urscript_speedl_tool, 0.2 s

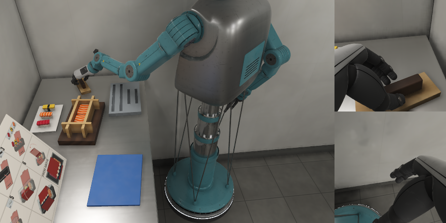R 388 1062 1324, -49 86 -13, 46 38 80, 96, tips 15 -12 123, 21 106 124, 4 106 125. L -472 848 1299, -27 85 46, 87 0 50, 29, tips 15 -25 124, 21 -69 126, 4 -69 125. Base. Camera 1794, 1 64 77, 100 -1 0

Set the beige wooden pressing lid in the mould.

speedl(in_tool([0.000, 0.000, 0.000, 0.00, 0.00, 0.00]), a=5) # right
rq_move(0) # right
set_thumb([0.000, 0.000, 0.000]) # right
set_index([0.000, 0.000, 0.000]) # right
set_middle([0.000, 0.000, 0.000]) # right
speedl(in_tool([-0.006, 0.000, 0.011, 0.00, 0.00, 0.00]), a=5) # left
rq_move(204) # left
set_thumb([-0.001, -0.031, 0.000]) # left
set_index([0.001, 0.032, 0.000]) # left
set_middle([0.000, 0.025, 0.000]) # left
set_base([0.000, 0.000, 0.00])
